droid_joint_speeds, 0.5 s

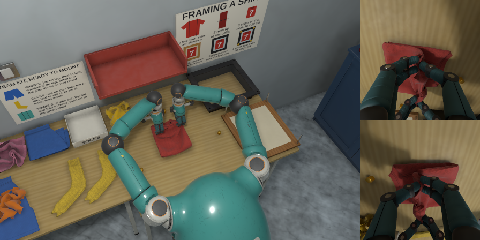R joints 125 48 -69 83 100 -101 -117, 553 -66 99, -7 1 -100, -100 -2 7, 0, tips 0 -7 142, 12 8 145, -12 8 145. L joints 136 48 -87 82 -70 91 62, 554 54 97, -7 1 -100, 100 -1 -7, 0, tips 0 6 143, 12 -10 145, -12 -10 145. Torso joints 287. Base. Camera -355 353 1491, 53 -25 -81, -41 -91 1

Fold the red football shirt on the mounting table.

[-0.08, -0.12, -0.08, -0.29, -0.08, 0.08, -0.21, 1.00, 0.000, 0.000, 0.000, 0.000, 0.000, 0.000, 0.000, 0.000, 0.000, -0.13, -0.14, -0.04, -0.30, -0.06, -0.05, -0.19, 1.00, 0.000, 0.000, 0.000, 0.000, 0.000, 0.000, 0.000, 0.000, 0.000, 0.000, 0.000, 0.000, 0.000]
